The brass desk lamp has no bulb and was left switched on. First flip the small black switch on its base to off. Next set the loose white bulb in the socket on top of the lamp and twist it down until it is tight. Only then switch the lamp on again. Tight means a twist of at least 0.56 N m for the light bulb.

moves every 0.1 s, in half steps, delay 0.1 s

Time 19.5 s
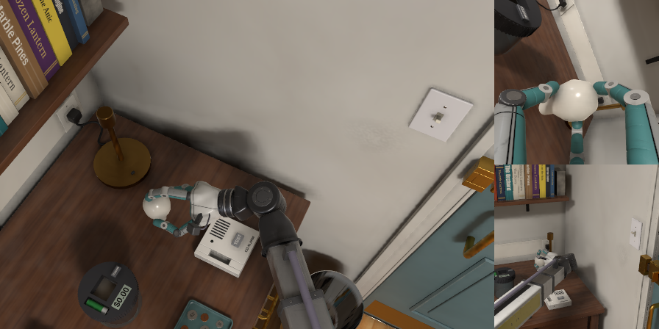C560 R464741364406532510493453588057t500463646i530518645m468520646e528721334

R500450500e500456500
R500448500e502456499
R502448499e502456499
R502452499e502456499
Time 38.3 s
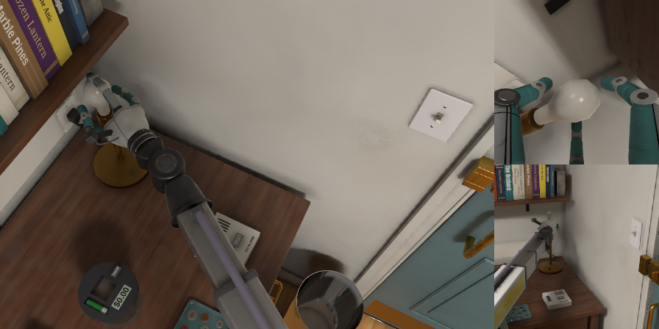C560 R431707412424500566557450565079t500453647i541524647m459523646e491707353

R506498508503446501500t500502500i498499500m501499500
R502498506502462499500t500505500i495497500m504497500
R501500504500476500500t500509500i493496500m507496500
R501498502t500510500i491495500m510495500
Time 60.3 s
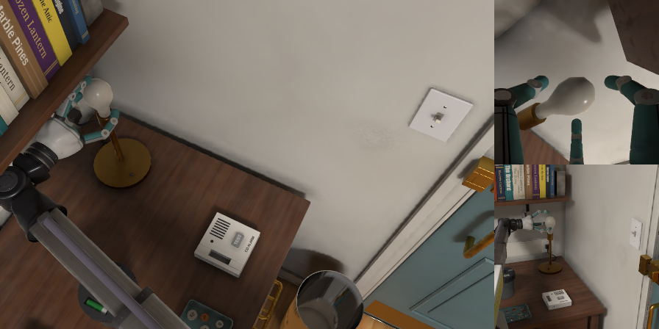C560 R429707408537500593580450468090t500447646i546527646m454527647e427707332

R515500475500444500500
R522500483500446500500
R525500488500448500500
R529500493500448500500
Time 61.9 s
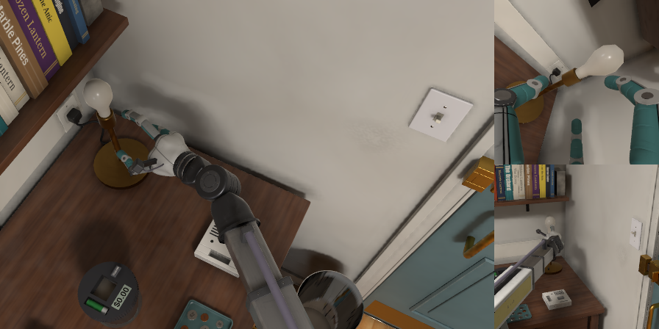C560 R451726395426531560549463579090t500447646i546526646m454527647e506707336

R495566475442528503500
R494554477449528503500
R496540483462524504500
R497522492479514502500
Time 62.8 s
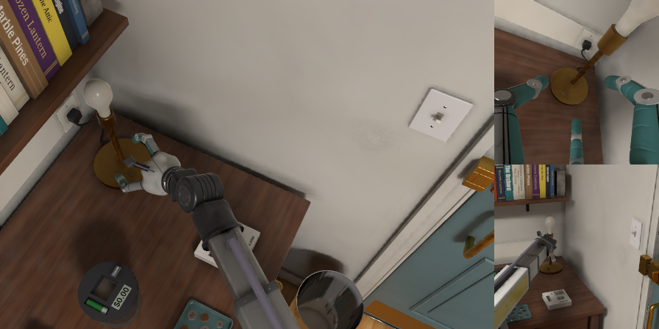C560 R450741390439556556567500574090t500447646i546526646m454527647e499707333

Rt500540505i483493508m517490508
Rt500560497i476490508m523486508
Rt500568480i476490506m523486505
Ri482492502
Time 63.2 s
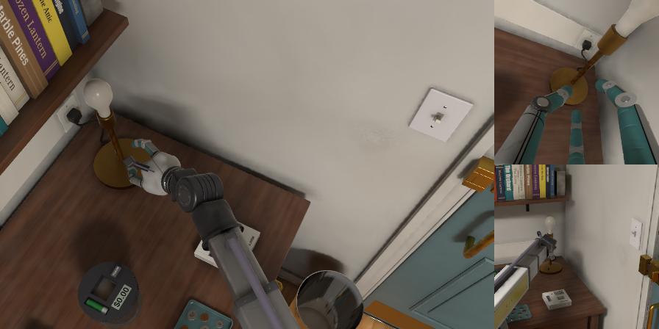C560 R450741390439556556567500574031t500507647i526519656m472515656e499707333

Rt500523486i490495500
Rt500509492i492495498m506496499
Rt500498501i493495494m507496495
Rt500489507i494494481m508496482
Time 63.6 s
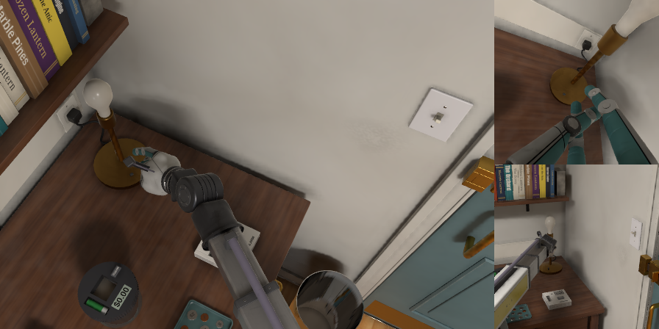C560 R450741390439556556567500574032t500532631i514513655m482509655e499707333

Rt500472516i499496465m503499464
Rt500477512i506500463m496503462
Rt500479509i508503471
Rt500483508i502504482
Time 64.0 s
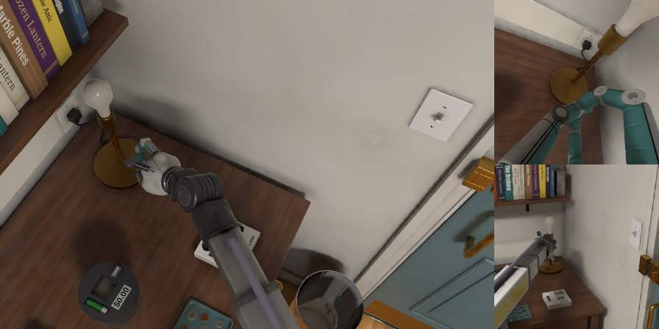C560 R450741390439556556567500574010t500508644i514507615m486507615e499707333

Rt500492503i503503497m498502493
Rt500497501i502501498
R500502500
R500512500e500512500
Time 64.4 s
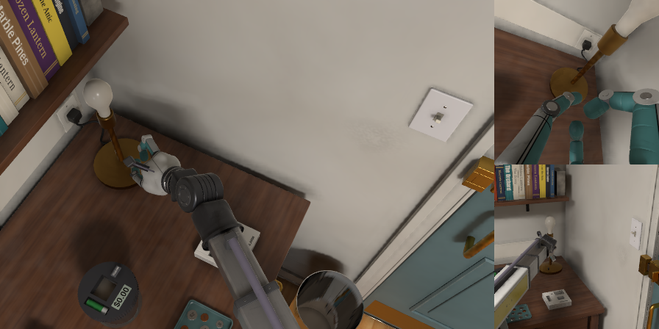C560 R450741390439556556567500574009t500500647i516509610m484509609e499707333

R500528500e500528500
R500544500e499540503
R500554500e498544504
R500556500e498544504
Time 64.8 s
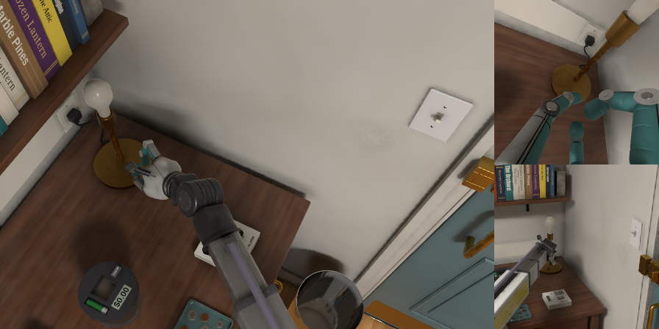C560 R450750390439556556567500574009t500500647i517509608m484509609e499715333

R502554499e499544503
R502544499e502544499
R500528500e503536498
hold
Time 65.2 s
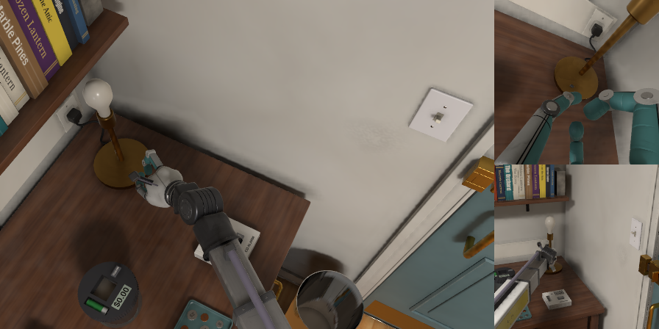C560 R450759390439556556567500574009t500500647i517509608m484509609e499724333

hold
hold
hold
hold
R492526503489500488500
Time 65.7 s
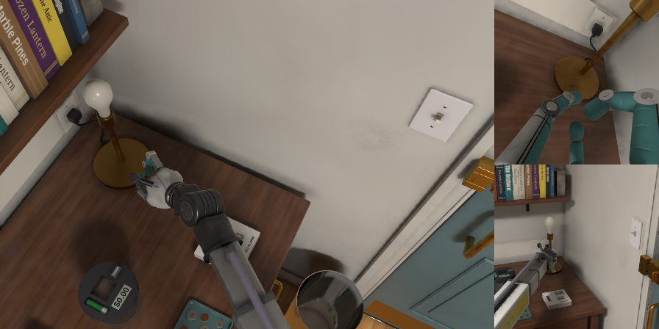C560 R450759390439555556567500574009t500500647i517509608m484509609e499724333

R484550508477500477500
R472562516473500470500
R469560519471500469500
R471548525479500476500
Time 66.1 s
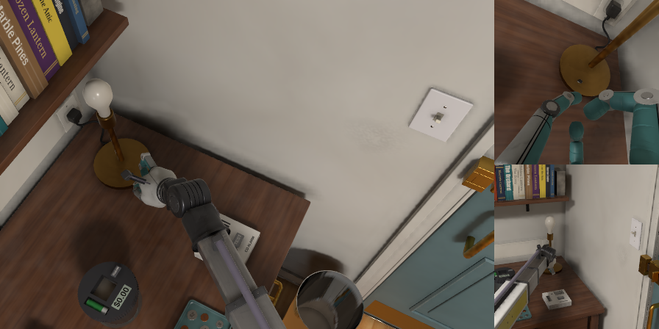C560 R447768391448571548567500574009t500500647i517509608m484509609e491724340

R475530531484500484500
R480514528492500491500
R482504524
R487500521
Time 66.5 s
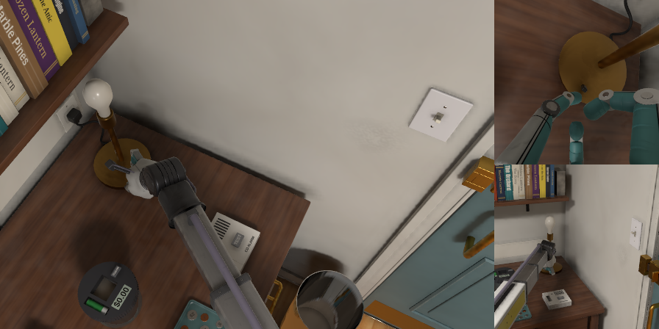C560 R442775397458582538567500574009t500500647i517509608m484509609e479724353

R490500517
R502494499503500505500
R518486476508500509500
R529476461512500514500
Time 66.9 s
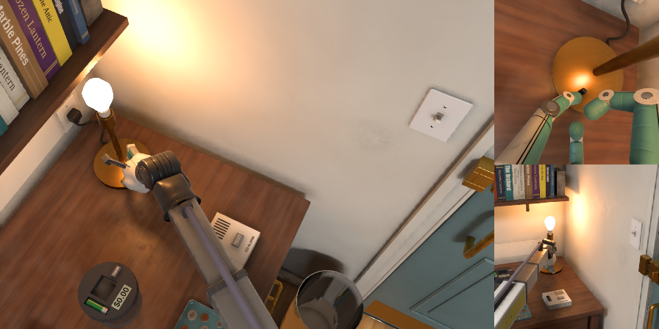C560 R441774399457581539567500574009t500500647i517509608m484509609e481724351

R534470458514500517500
R542458452520500523500
R546446450525500526500
R546438450526500528500
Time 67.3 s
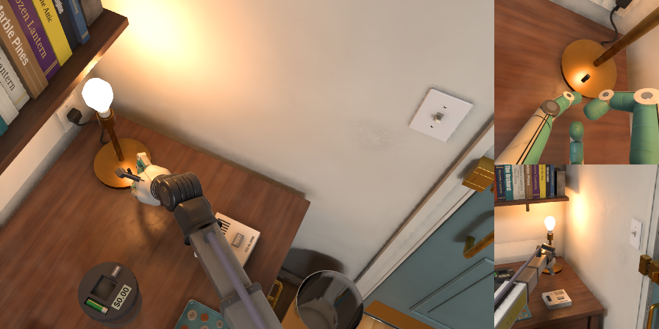C560 R448766389446568549567500574009t500500647i517509608m484509609e495724335

R541440457525500526500
R532450469519500521500
R521466481513500515500
R510482490
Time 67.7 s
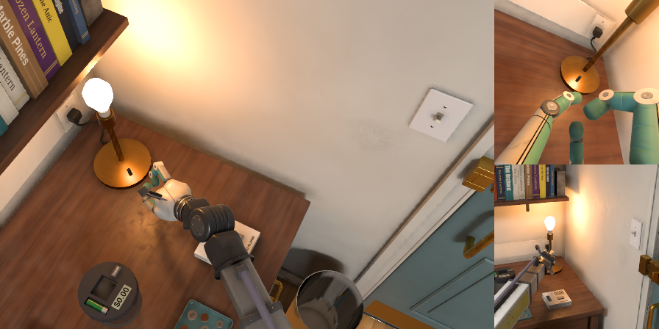C560 R456755381435549558567500574009t500500647i517509608m484509609e507724322

hold
hold
R500498500500500500500
R500498500
Rt500499500
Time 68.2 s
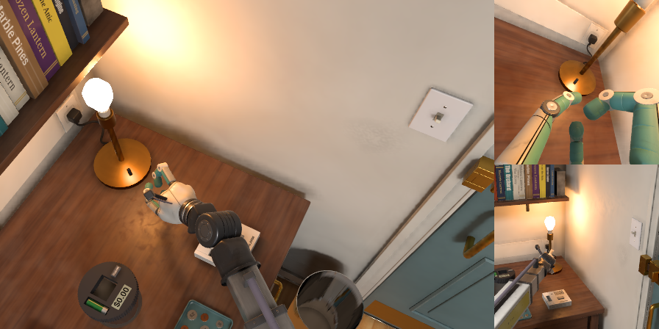C560 R457753380434546559567500574009t500500647i517509608m484509609e508724322

Rt500488504i503502511m497502511
R500500500t500461509i517510531m482510531
Rt500436504i540523537m460524537
Rt500439497i548528525m451528525
Rt500455491i535520509m465520509
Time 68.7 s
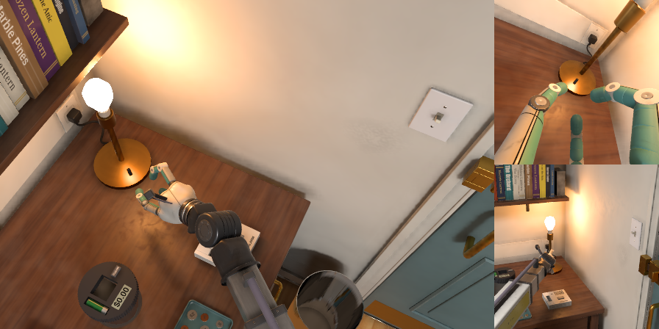C560 R457753380434546559567500574082t500451655i542524644m458524645e508724322

Ri520512499m480511499
hold
hold
Rt500498500
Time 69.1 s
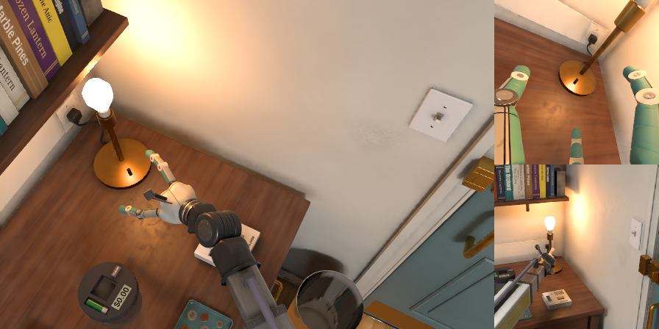C560 R457753380434546559567500574142t500419647i570540647m430540647e508724322

Rt500499500
hold
Rt500501500
hold
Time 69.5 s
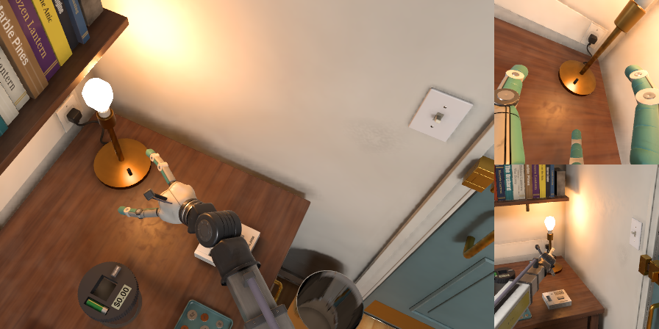C560 R457753380434546559567500574142t500418647i571541646m429541647e508724322

hold
hold
hold
hold
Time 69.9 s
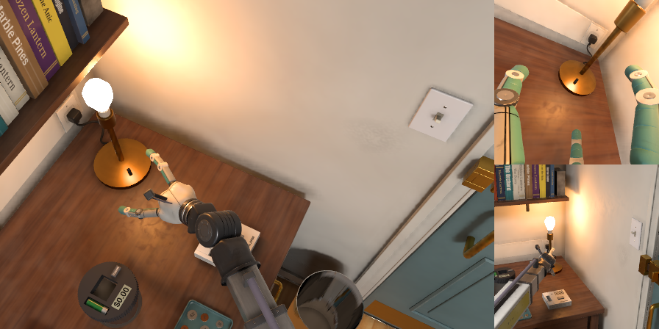C560 R457753380434546559567500574142t500418647i571541646m429541647e508724322

hold
hold
hold
hold
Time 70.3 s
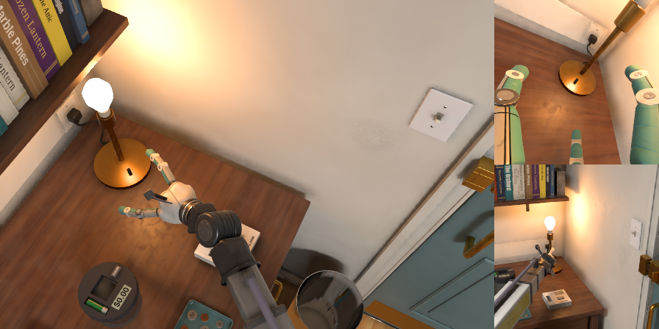C560 R457753380434546559567500574142t500418647i571541646m429541647e508724322

done
